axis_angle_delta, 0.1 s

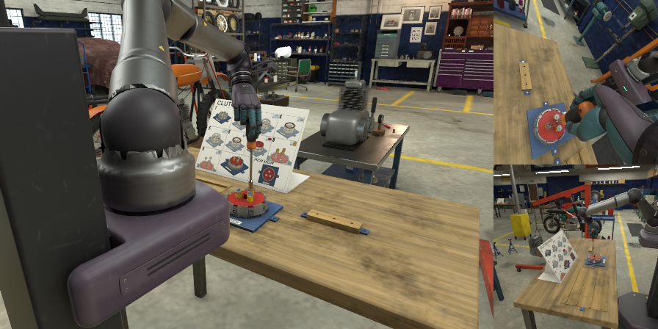R 529 168 240, 2 1 -100, -61 -79 -2, 25, tips 16 27 124, 24 66 125, 6 67 125, -10 43 56, -22 42 51. Base. Camera -222 -419 489, 73 59 -34, 63 -78 0

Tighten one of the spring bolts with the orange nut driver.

position: -0.1 0.1 0.0; rotation: -0.01 0.05 -1.00 31.5; gripper: 1.0; thumb: 0.1 1.7 -0.5; index: -0.2 -0.9 -0.2; middle: 0.0 -0.8 -0.3; ring: 0.0 0.0 0.0; little: 0.0 0.0 0.0
